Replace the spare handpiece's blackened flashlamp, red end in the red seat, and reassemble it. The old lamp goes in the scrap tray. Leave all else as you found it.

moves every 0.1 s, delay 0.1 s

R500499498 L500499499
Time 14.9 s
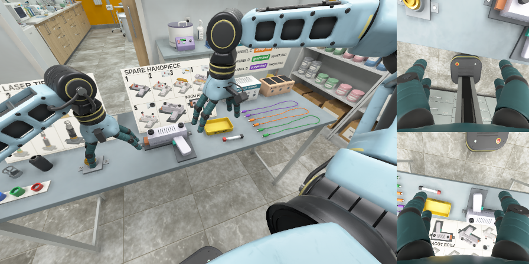C546 R516571333500600500412500452112t519434631i519566631m481566631r481434631e586512302 L438591317500600500588500548112t519566631i519434631m481434631r481566631e400553253

B504499497
B513497489
B526493479
L499502502 B538490469
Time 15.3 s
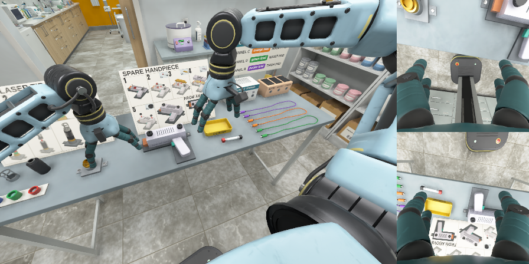C545 R516571334500600500412500452112t519434631i519566631m481566631r481434631e585512304 L438590318500600501588500548112t519566631i519434631m481434631r481566631e400553255

B546488463
R500502504 B548487461
B546487462
B540489467
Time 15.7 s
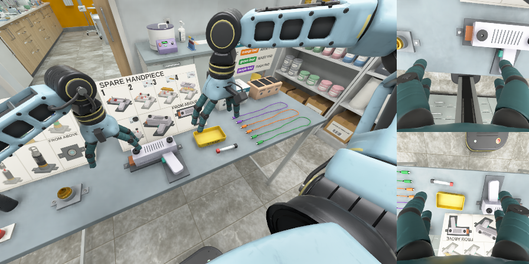C546 R516572333500600499412500452112t519434631i519566631m481566631r481434631e586511301 L438591317500600500588500548112t519566631i519434631m481434631r481566631e401553252

B530492475
B517495486
hold
hold
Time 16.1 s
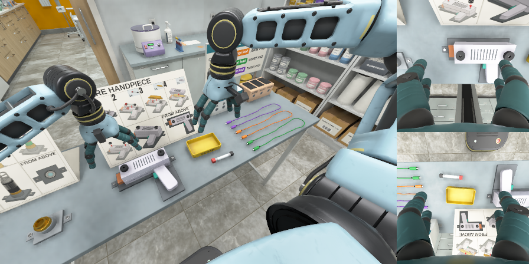C546 R516571332500600500412500452112t519434631i519566631m481566631r481434631e586512300 L438591316500600500588500548112t519566631i519434631m481434631r481566631e400553251

hold
hold
hold
hold
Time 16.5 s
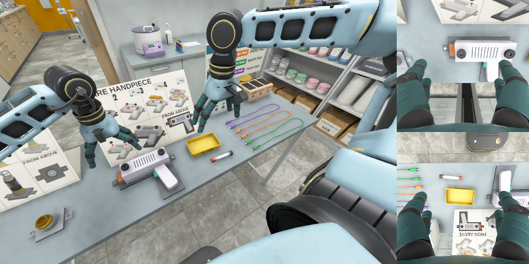C546 R516571333500600500412500452112t519434631i519566631m481566631r481434631e586512302 L438591317500600500588500548112t519566631i519434631m481434631r481566631e400553253

hold
hold
hold
hold
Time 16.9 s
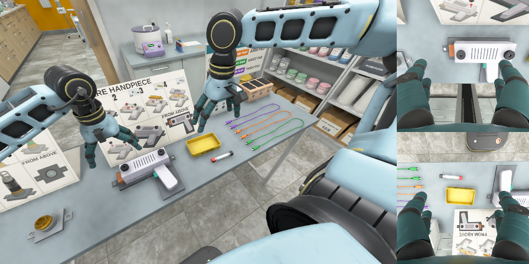C546 R516571333500600500412500452112t519434631i519566631m481566631r481434631e586512302 L438591317500600500588500548112t519566631i519434631m481434631r481566631e400553253

hold
hold
R498499501501501502500
R493499505503502507500e502500498
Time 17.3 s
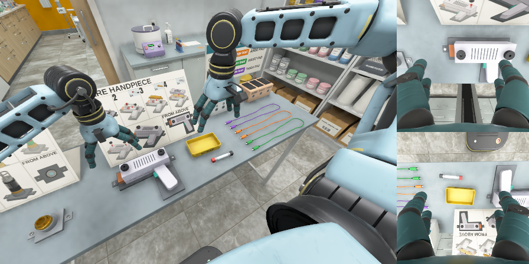C546 R516571333500600500412500452112t519434631i519566631m481566631r481434631e586512302 L438591317500600500588500548112t519566631i519434631m481434631r481566631e400553253

R486499514505504514500e505500496
R479497525509505522500e508500493
R473492537513507530500e512502491
R471482547517509537500e516503487
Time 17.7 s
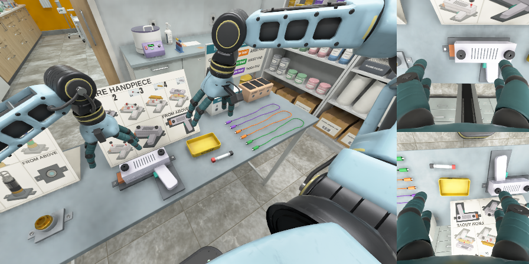C546 R509571341479597509411485456112t519434631i519566631m481566631r481434631e588512300 L438591317500600500588500548112t519566631i519434631m481434631r481566631e400553253

R472470555521511543500e519505485
R478457561525513546500e521507484
R488445563528514548500e522509484
R501436561530514547500e521510485
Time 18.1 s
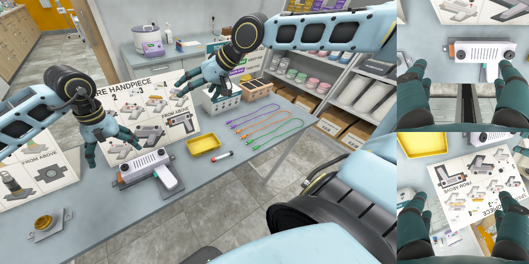C546 R500558362439570537422453459112t519434631i519566631m481566631r481434631e595514295 L438591317500600500588500548112t519566631i519434631m481434631r481566631e400553253

R513431555530514545500e520511486
R524432546530514541500
R530437536527513536500
R532447525524512529500
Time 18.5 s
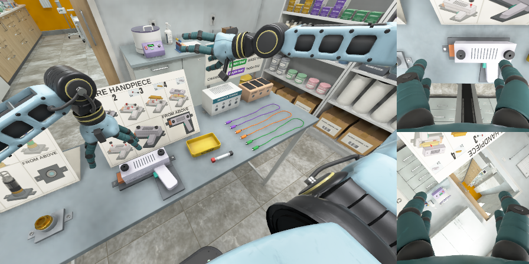C546 R506535379425519563442435451112t519434631i519566631m481566631r481434631e601519290 L438591317500600500588500548112t519566631i519434631m481434631r481566631e400553253

R528458516519510522500
R521472508513507515500e503501495
hold
R505494500503502504500
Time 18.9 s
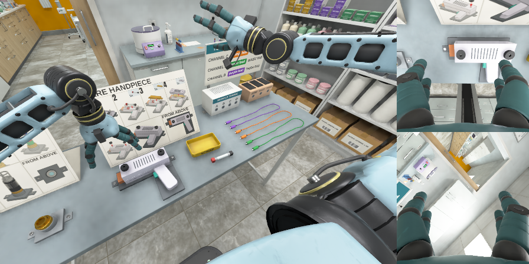C546 R514523384429493570451433444112t519434631i519566631m481566631r481434631e604520288 L438591317500600500588500548112t519566631i519434631m481434631r481566631e400553253

hold
hold
hold
hold
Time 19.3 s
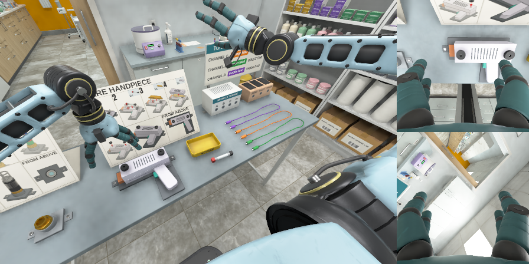C546 R514523384430491571452433444112t519434631i519566631m481566631r481434631e603519288 L438591317500600500588500548112t519566631i519434631m481434631r481566631e400553253

hold
R500498497
hold
R499498496
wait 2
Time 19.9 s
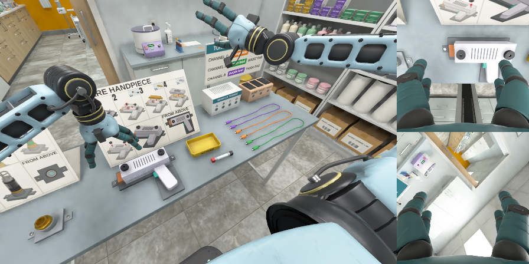C546 R514523384430491571452433444112t519434631i519566631m481566631r481434631e603518287 L438591317500600500588500548112t519566631i519434631m481434631r481566631e400553253

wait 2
R500498498
R502496498501500501500
R504493498503499504500e504508503
R506490498505498506500e506512503
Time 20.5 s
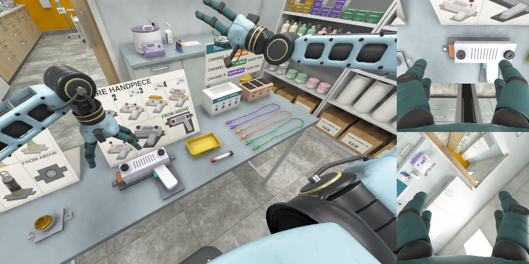C546 R515522384430491571452433443112t519434631i519566631m481566631r481434631e604519287 L438591317500600500588500548112t519566631i519434631m481434631r481566631e400553253

R508486496507497509500e507515503
R509483494508496511500e508519503
R509481490510494513500e510524504
R507480485511490514500e510527505
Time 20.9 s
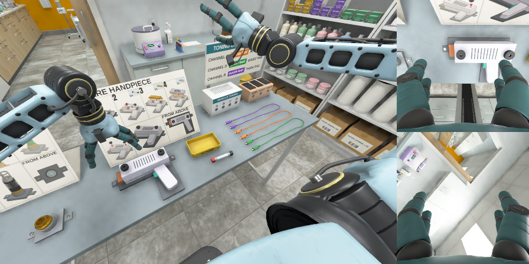C546 R517517383429478567461433437112t519434631i519566631m481566631r481434631e607525287 L438591317500600500588500548112t519566631i519434631m481434631r481566631e400553253

R503482478512486515500e510532507
R498485471513481515500e508536510
R492489462514476514500e505538513
R485495453514471512500e502539515
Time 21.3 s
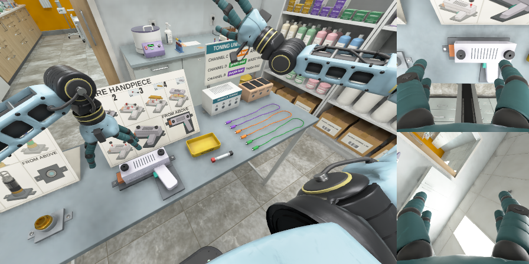C546 R518511374424455547488439421112t519434631i519566631m481566631r481434631e610535290 L438591317500600500588500548112t519566631i519434631m481434631r481566631e400553253

R477504444514465507500e498542519
R469515434513460502500e493542523
R463527427513455495500
R460541421512453487500e483540528
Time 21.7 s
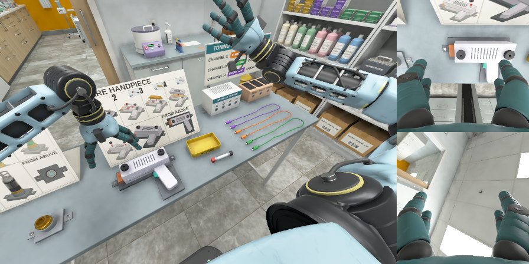C546 R510513357417446511521450416112t519434631i519566631m481566631r481434631e608548296 L438591317500600500588500548112t519566631i519434631m481434631r481566631e400553253

R459554419513452478500e478537530
R460566419513453470500e473531531
R463577424515455461500e467525534
R468586434517460454500
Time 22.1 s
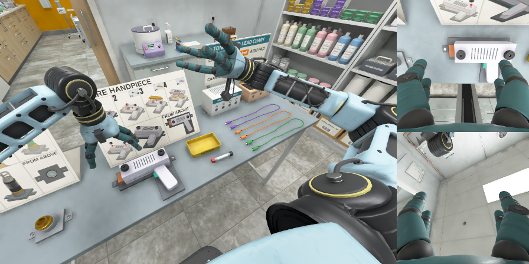C546 R496532329415469458552452430112t519434631i519566631m481566631r481434631e601559305 L438591317500600500588500548112t519566631i519434631m481434631r481566631e400553253

R475591447520468448500
R482592463522476444500
R489588480526485443500
R495580497529493444500
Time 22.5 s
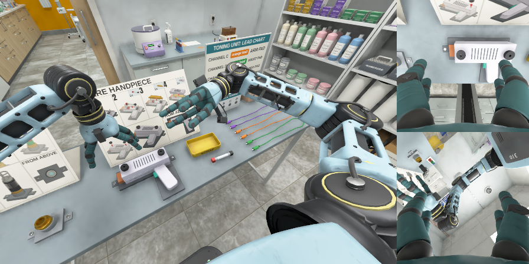C546 R488563312435526429543436437112t519434631i519566631m481566631r481434631e589562315 L438591317500600500588500548112t519566631i519434631m481434631r481566631e400553253

R499569512532500448500
R501556524534506453500e460491520
R502542532535511459500e462489517
R502529535535514465500e465488514
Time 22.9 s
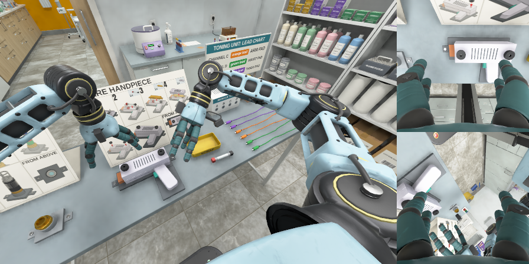C546 R489588316468578446507445416112t519434631i519566631m481566631r481434631e576560322 L438591317500600500588500548112t519566631i519434631m481434631r481566631e400553253

R501518536534515472500e469488511
R501509533531514478500
R500503529526512484500
R500499523521510489500
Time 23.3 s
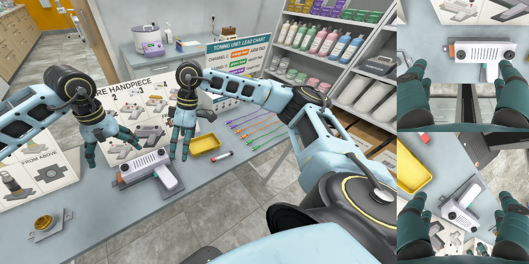C546 R490595329492598483479481404112t519434631i519566631m481566631r481434631e568556326 L438591317500600500588500548112t519566631i519434631m481434631r481566631e400553253

R500498516515507493500
R500498508509504496500
R501499502504502498500
R500499499
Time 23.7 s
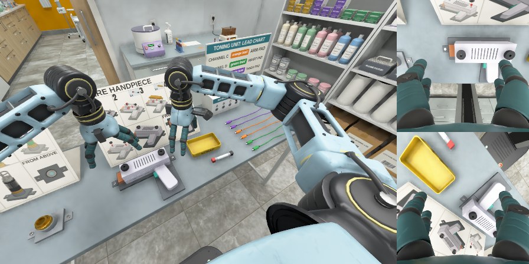C546 R490594335500600499470499405112t519434631i519566631m481566631r481434631e565554326 L438591317500600500588500548112t519566631i519434631m481434631r481566631e400553253

R500499499
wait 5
R501500499
hold
hold
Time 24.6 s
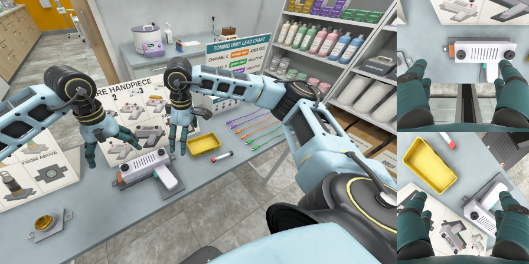C546 R491595336500600500470500405112t519434631i519566631m481566631r481434631e565554326 L438591317500600500588500548112t519566631i519434631m481434631r481566631e400553253

hold
Rt500504500i500495500m500495500r500505500e499500501 L498502499500512500500t500495500i500505500m500505500r500495500e498493498
Rt500512500i500488500m500488500r500512500 L496504499500525500500t500488500i500512500m500512500r500488500
Rt500512500i500488500m500488500 L493507498500542500500t500488500i500512500m500512500r500488500
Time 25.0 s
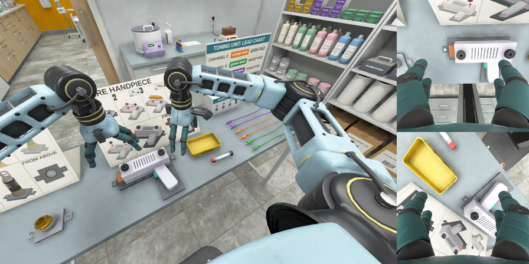C546 R491594336500600500470500405107t519438631i519562631m481562631r481438631e565553326 L438591317500600500593500538107t519561631i519438631m481438631r481562631e400551252

Rt500511500i500489500m500489500r500511500 L492508498500554500500t500489500i500511500m500511500r500489500
Rt500511500i500489500m500489500r500511500 L491509498500562500500t500489500i500511500m500511500r500489500
R498500499t500511500i500489500m500489500r500511500 L491510499500565500500t500489500i500511500m500511500r500489500
R490502498500501500500t500511500i500489500m500489500r500511500 L491510499500566499500t500489500i500511500m500511500r500489500
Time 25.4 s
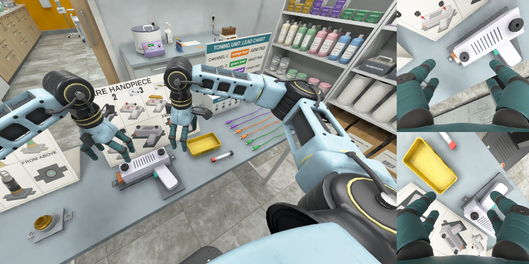C546 R491594336500600500470500405079t519453631i519548632m481548631r481452631e565553326 L435594317500600500596500472079t519547631i519452631m481452631r481548631e398552251

R478504498t500511500i500489500m500489500r500511500 L491510499500566499500t500489500i500511500m500511500r500489500
R460508497500503500500t500511500i500489500m500489500r500511500 L491509499500566499500t500489500i500511500m500511500r500489500
R446512496501504500500t500511500i500489500m500489500r500511500 L491509499501566500500t500488500i500511500m500511500r500489500
R437514495501506500500t500512500i500488500m500488500r500512500 L491510499501566500500t500488500i500512500m500512500r500488500
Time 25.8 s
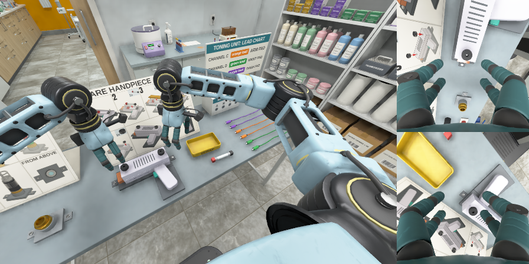C546 R480597335501600499467500406054t519466631i519536632m481536632r481464632e554554328 L432598317500600500550500413054t519534631i519464631m481464631r481536631e397553250

R437514494501506501500t500505500i500488500m500488500r500512500 L491510498500564500500t500495500i500512500m500512500r500488500
R448511495t500506500i500495500m500495500r500505500 L492508498500554500500t500494500i500505500m500505500r500495500
R462508496501503501500i500494499m500494499r500506499 L494506498500542500500i500506500m500506500r500494500
R479504498t500510498i500488497m500488497r500512497 L497504499500525500500t500490498i500512497m500512497r500488497
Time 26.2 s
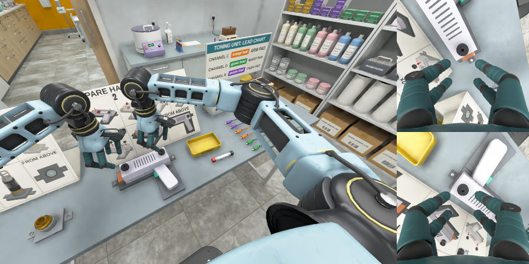C546 R461601334501600499462500408035t519475631i519526631m481526631r481474631e537555326 L429601317500600500481500402035t519525631i519474632m481474632r481526632e396554248

R490502498t500502499i500497499m500497499r500503499 Lt500498499i500503499m500503499r500497499
Lt500501500
Rt500497501
Rm500502501r500498501 Li500498501m500498501r500502501
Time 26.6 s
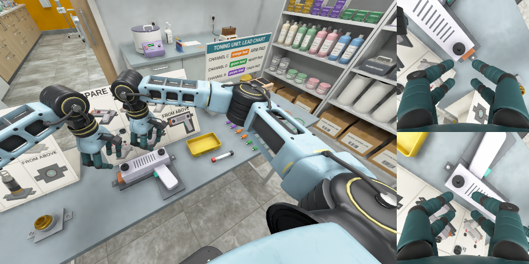C546 R459602334500600500462500408032t519476631i519524631m481524631r481476631e534555326 L429602317500600500476500403032t519524631i519476631m481476631r481524631e396555248

Ri500501501 L501499499
hold
hold
R502499500 L502498498
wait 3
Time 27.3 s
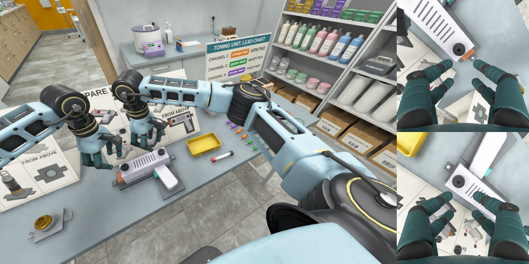C546 R459601334500600500462500408032t519476631i519524631m481524631r481476631e534555326 L429601317500600500476500403032t519524631i519476631m481476631r481524631e396554248

hold
R504508500500499500500 L504508501500501500500
R508516501 L507516502500502500500
R510524501500498500500 L509525504500503500500
R509526501 L509527504
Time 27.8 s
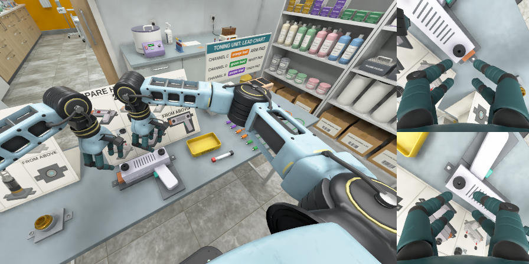C546 R460605335500600500462500407032t519476631i519524631m481524631r481476631e537557326 L430604318500600500475500403032t519524631i519476631m481476631r481524631e397556249

R506524500 L506525502
R504519500 L504520500501501500500
R501512499 L501512498
hold
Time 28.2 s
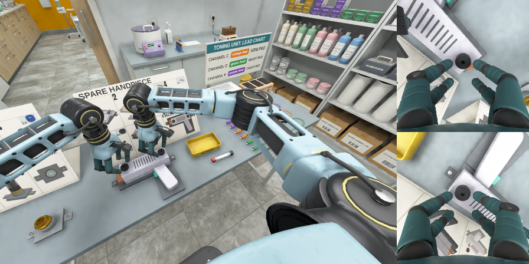C546 R462613335500600500463500407032t519476631i519524631m481524631r481476631e538560326 L432613318500600500473500404032t519524631i519476631m481476631r481524631e398559250

hold
L501500499
R501499499
hold
R501499499500499500500t500506500i500494500m500495500r500505500 Lt500495500i500505500m500505500r500495500
L500499499500499500500
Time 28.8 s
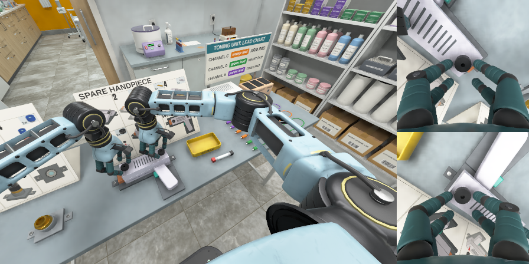C546 R462613335500600500463500407032t519476631i519524631m481524631r481476631e538560326 L432614318500600500473500404032t519524631i519476631m481476631r481524631e398560250

R501499499500498501500t500506500m500495500r500505500 Lt500495500i500505500m500505500r500495500
Rt500501500i500494500m500495500r500505500 L500499499500498500500t500495500i500505500m500505500r500495500
R501499499500498501500i500499500m500495500r500505500 L501499499500498499500t500499500i500501500m500505500r500495500
R500500499500498501500t500503499i500497499m500499500r500501500 L501499499500497499500t500496498i500506498m500505498r500495498
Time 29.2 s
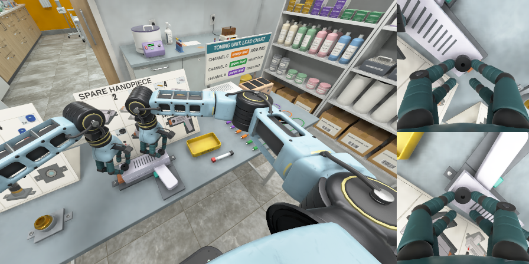C546 R462613335500600500465500406023t519480632i519519632m481518631r481482631e539560326 L432613318500600500474500403023t519519632i519480632m481482631r481518631e398560250

R500499498501492502500t500509497i500489496m500491497r500509497 L500500498500491498500t500490496i500515494m500512495r500488495
R501499496501482504500t500515494i500479491m500483492r500517492 L500500496499482496500t500484494i500523490m500519491r500481491
R501498494501466506500t500518492i500474488m500478489r500522489 L500500493500466493500t500483494i500524489m500519491r500481491
R502498491500448507500t500517493m500484491r500516491 L501500490500449493500t500483493i500524489
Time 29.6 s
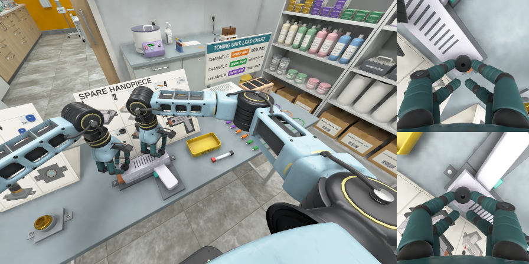C546 R462613335497600500477500403020t519482631i519519631m481507627r481493627e541561326 L432614318503600500487500401020t518518631i519482631m481494627r481506627e397561248

R503498489500436506500i500474488m500489494r500511494 L502500488501436494500i500524489
R505498488499429504500 L505500488501429497500
R506499489500427501500r500511495 L508499489500427499500i500525489
R508499491501427499500 L510498491499427501500
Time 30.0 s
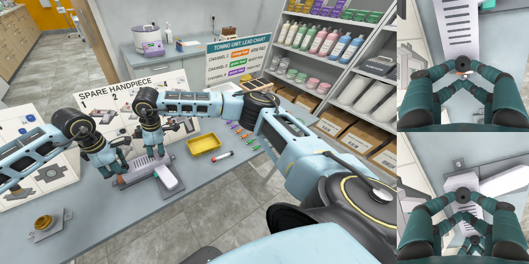C546 R463613331492600495548500412019t519483630i519518631m481506626r481494626e544561327 L433614314508600506556500417019t518517630i519482631m481494627r481506627e393563243

R509499492503427499500 L511498493497427501500
R511499494504427499500 L513498496495427501500
R512500496505427499500 L513498499494426501500
R512500499506427500500 L513498501493426500500
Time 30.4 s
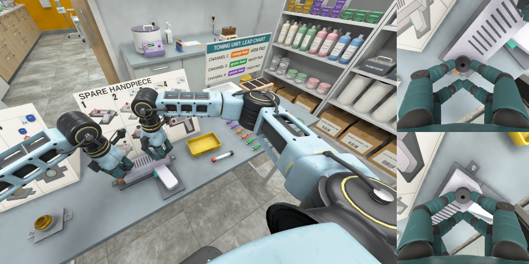C546 R466613329499600495599501489019t519483630i519518631m481506626r481494627e543560327 L437614312501600505600500498019t518517630i519482631m481494627r481506627e395563246

R512500501507427501500 L512498504493426498500
R512500503507426503500 L510498506494427497500
R511500506506426504500 L508498508495427496500
R509500508504427505500 L506498509497427495500
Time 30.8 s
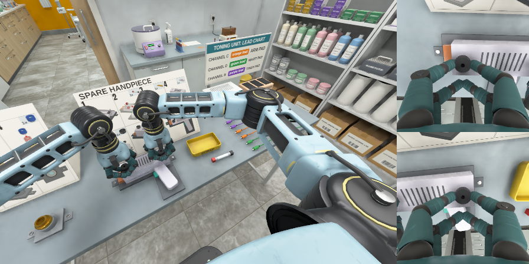C546 R469614330499600501580500559019t519483630i519518631m481506626r481494627e547559328 L440613314502600498575500567019t518517630i519482631m481494627r481506627e399565250

R507500510503427505500 L504498509498426495500
R505500511502427505500 L502498510499426496500
R502500511501427504500 L500499510500427497500
R499499512500427503500 L498499509501427498500
